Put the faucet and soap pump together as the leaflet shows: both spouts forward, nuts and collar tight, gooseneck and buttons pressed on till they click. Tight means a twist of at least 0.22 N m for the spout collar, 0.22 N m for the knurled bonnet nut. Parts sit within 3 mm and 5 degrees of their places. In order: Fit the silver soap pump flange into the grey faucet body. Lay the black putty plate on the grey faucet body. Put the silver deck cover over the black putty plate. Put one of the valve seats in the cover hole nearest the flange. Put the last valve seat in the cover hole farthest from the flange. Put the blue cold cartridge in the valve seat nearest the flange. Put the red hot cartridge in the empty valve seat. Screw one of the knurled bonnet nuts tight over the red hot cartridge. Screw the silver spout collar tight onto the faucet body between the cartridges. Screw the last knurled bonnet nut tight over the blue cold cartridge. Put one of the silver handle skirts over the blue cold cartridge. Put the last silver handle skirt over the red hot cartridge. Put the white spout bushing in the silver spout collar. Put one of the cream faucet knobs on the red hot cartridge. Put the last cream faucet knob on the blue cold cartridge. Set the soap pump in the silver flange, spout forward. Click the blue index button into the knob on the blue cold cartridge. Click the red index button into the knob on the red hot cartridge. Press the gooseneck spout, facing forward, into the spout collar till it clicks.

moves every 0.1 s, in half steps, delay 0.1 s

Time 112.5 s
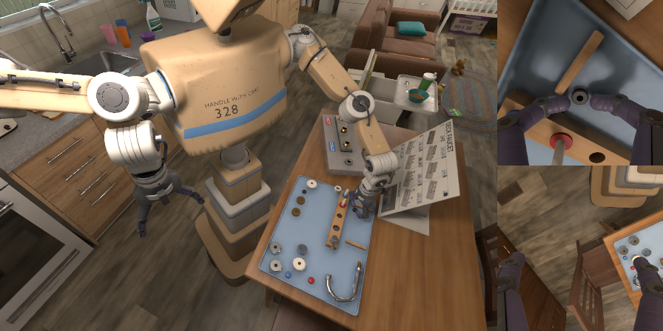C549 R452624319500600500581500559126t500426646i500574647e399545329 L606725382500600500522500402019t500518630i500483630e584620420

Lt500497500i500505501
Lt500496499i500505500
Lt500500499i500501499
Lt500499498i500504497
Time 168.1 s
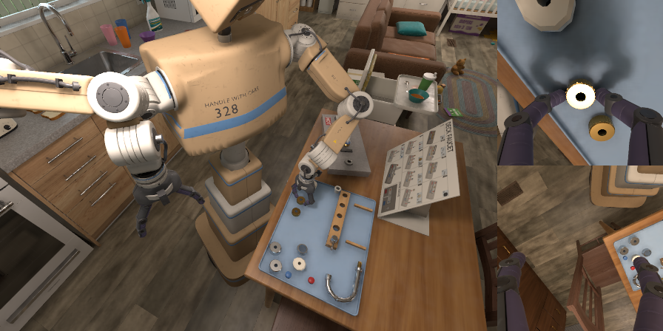C549 R452624319500600500581500559126t500426646i500574647e399545329 L550722394500600500564500423034t500526646i500476647e585624424

Lt500485495i500523491
L501498502t500484495i500523491
Lt500483494i500524491
Lt500483494
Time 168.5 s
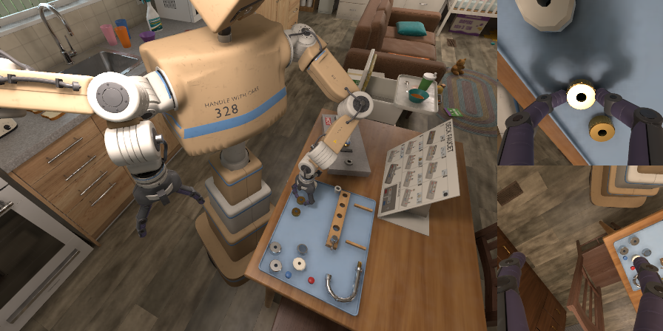C549 R452624319500600500581500559126t500426646i500574647e399545329 L550722394500600500564500423030t500525645i500478645e585624424

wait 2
L505470506500494500500
L514442511500482500500
L536434525500458500500
L557436539500436500500e555454540
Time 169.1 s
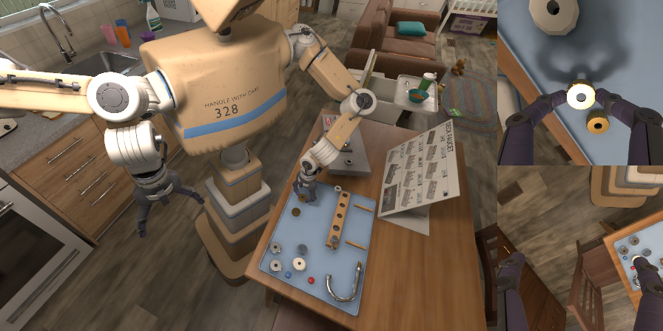C549 R452624319500600500581500559126t500426646i500574647e399545329 L551716394500600500568499427030t500525645i500478645e588621425

L566446548500426500500e554450547
L567456552503422501500e551452555
L567464556503420501500e547456564
L565470560501420502500e540462574
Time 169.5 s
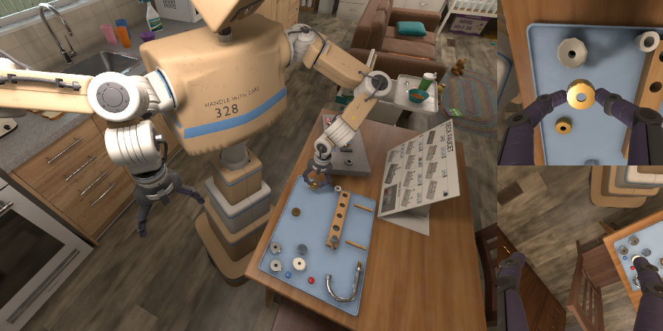C549 R452624319500600500581500559126t500426646i500574647e399545329 L565704404501600500596499472030t500525645i500478645e600611436

L565472562500420500500e535472585
L562474563500422500500e525478588
L561476566500422500500
L563478572500420500500
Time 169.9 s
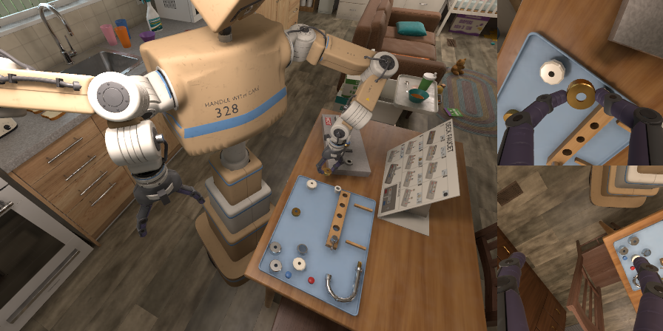C549 R452624320500600500581500559126t500426646i500574647e399545329 L579698417500600500595500532030t500525645i500478645e607604455

L561480575501422502500
L555482578503422501500
L554484579502422499500
L551484582500420500500
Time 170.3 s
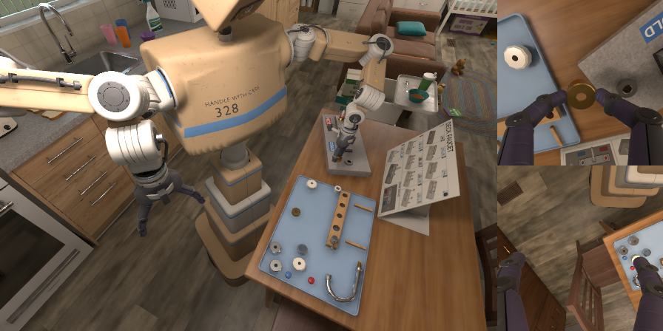C549 R452624320500600500581500559126t500426646i500574647e399544329 L592694433499600500560500580030t500525645i500478645e608599477

L548484586500422500500
L546484586502422499500
L543486588502422499500
L540486592501422497500
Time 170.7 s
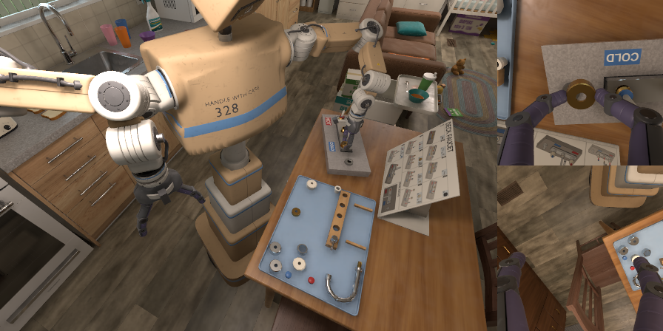C549 R452624320500600500581500559126t500426646i500574647e399544329 L604691451499600500503500600030t500525645i500478645e603593497

L536488594499420498500
L532488593500420500500
L529488597500420500500
L525490597500422500500e460484546
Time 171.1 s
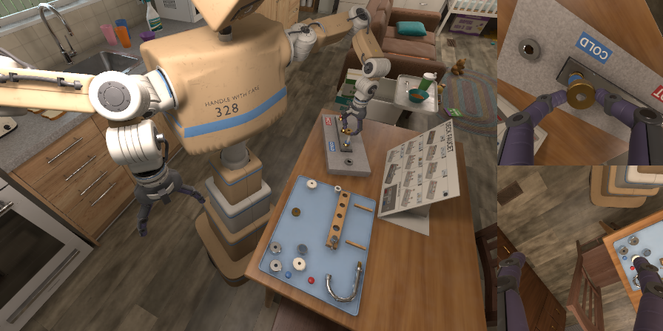C549 R452624320500600500581500559126t500426646i500574647e400544329 L612689472500600500445500584030t500525645i500478645e594587511

L520492597500422500500e461490539
L516494597501422497500e462486536
L512494599501422497500e464490531
L509494596500422500500e467496527
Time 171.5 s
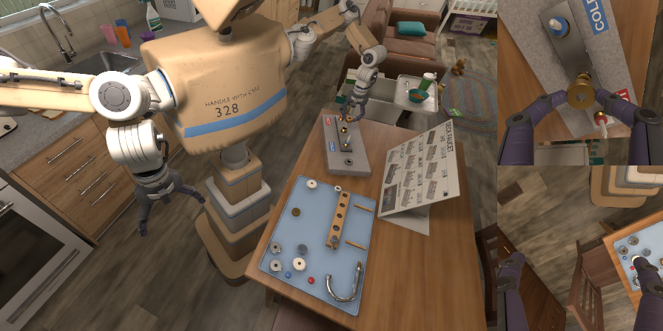C549 R452624320500600500581500559126t500426646i500574647e400544329 L617688493500600500407500538030t500525645i500478645e585583520

L503498598500420500500
L500502596502424499500
L497508577502440499500
L497512557501454497500
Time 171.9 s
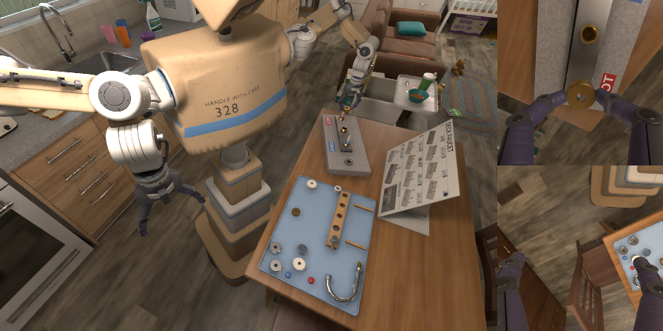C549 R452624320500600500581500559126t500426646i500574647e400545329 L619688514500600500402500480030t500525645i500478645e579582525

L498508528499476498500
L497500508500492500500
hold
hold
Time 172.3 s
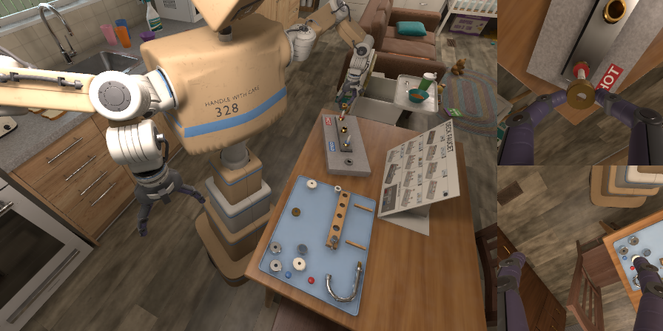C549 R452624320500600500581500559126t500426646i500574647e400545329 L619690522500600500409500458030t500525645i500478645e578584526

hold
hold
L496496500
L495496498
hold
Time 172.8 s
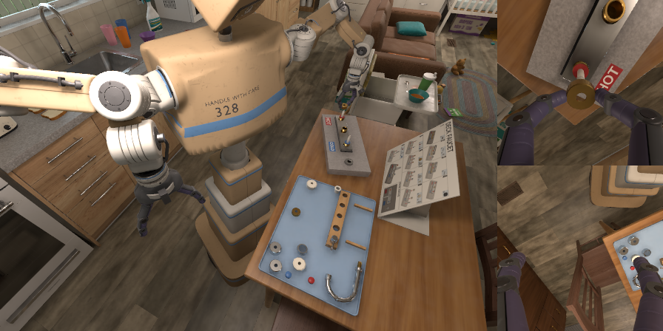C549 R452624320500600500581500559126t500426646i500574647e400545329 L618690522500600500409500458030t500525645i500478645e577583527

hold
hold
L500498496500486500500
L503502492500472500500
L505502491500468500500
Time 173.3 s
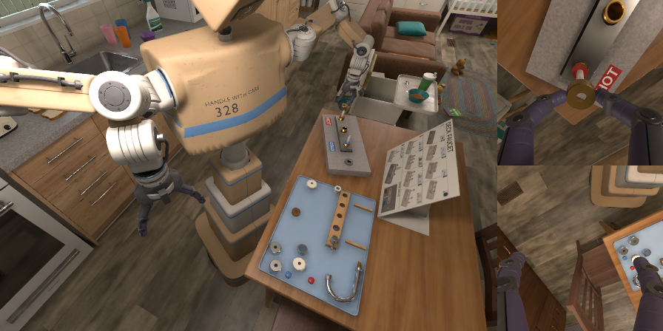C549 R452624320500600500581500559126t500426646i500574647e400545329 L618690521500600500411500455030t500525645i500478645e578584527

L504502489500470500500
L500510496500482500500
L497516499
L497518499
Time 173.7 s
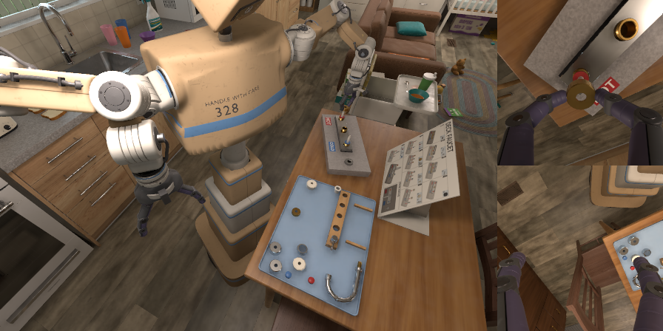C549 R452624320500600500581500559126t500426646i500574647e400545329 L620692519500600500422500438030t500525645i500478645e579586526

L498516501
L498508501
hold
hold
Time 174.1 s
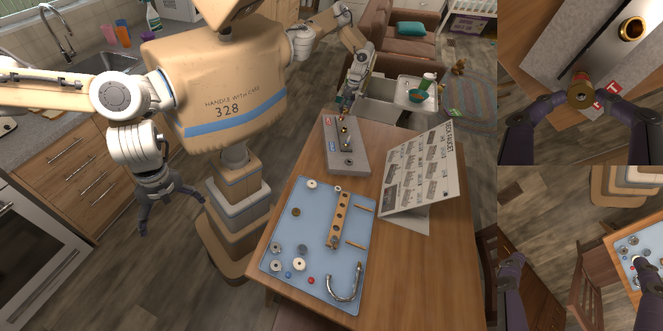C549 R452624320500600500581500559126t500426646i500574647e400545329 L620696519500600500422500437030t500525645i500478645e581587524

L496498502
L496500502
L497502499
L497506499
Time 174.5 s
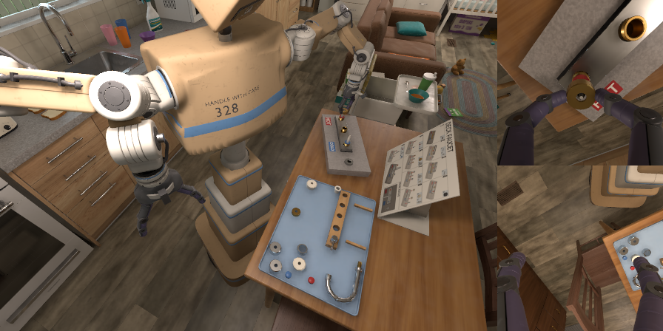C549 R452624320500600500581500559126t500426646i500574647e400545329 L620697519500600500422500438030t500525645i500478645e581588524

L498506501
L498506501
L497506499
L497506499
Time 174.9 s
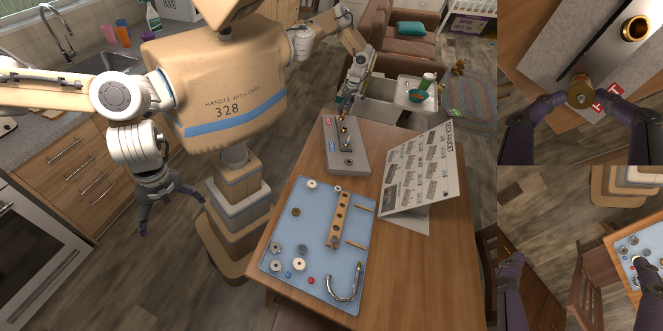C549 R452624320500600500581500559126t500426646i500574647e400545329 L620699519500600500422500438030t500525645i500478645e582588524

L498506501
L498506501
L496506502
L496508500
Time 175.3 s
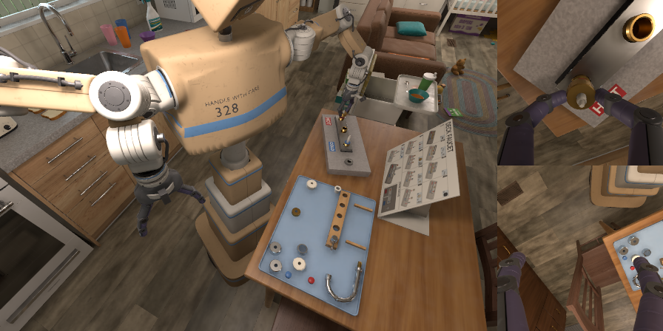C549 R452624320500600500581500559126t500426646i500574647e400545329 L620701519500600500422500438030t500525645i500478645e583589523

L497508499
L498506501
L498506501
L497506499
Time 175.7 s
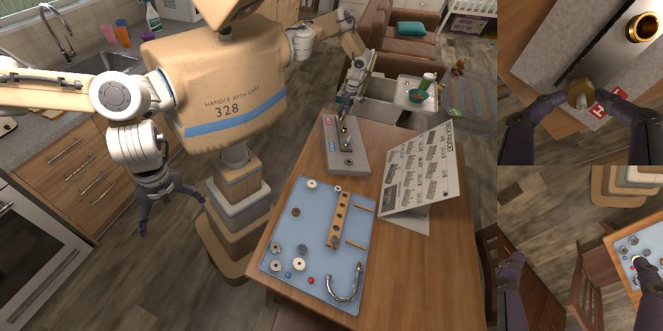C549 R452624320500600500581500559126t500426646i500574647e400545329 L620704519500600500422500437030t500525645i500478645e584590522

L497506499
L496506502
L498506501
hold
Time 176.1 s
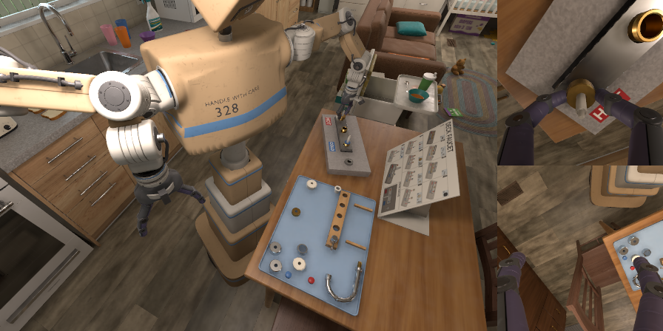C549 R452624320500600500581500559126t500426646i500574647e400545329 L619706519499600500422500438030t500524645i500478646e585591521

hold
L498498501
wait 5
L497498499500548500500t500478491i500531486
L497498499500596500500t500476490i500533485
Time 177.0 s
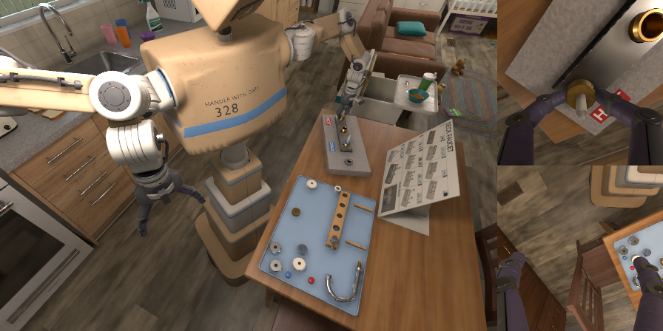C549 R452624320500600500581500559126t500426646i500574647e400545329 L619706519500600500422499438029t500524645i500478646e585591520

L497496499500614500500e521480483
Re500500500 L497496499499614498500e525478474
L497498499499614498500
L497498499500614500500
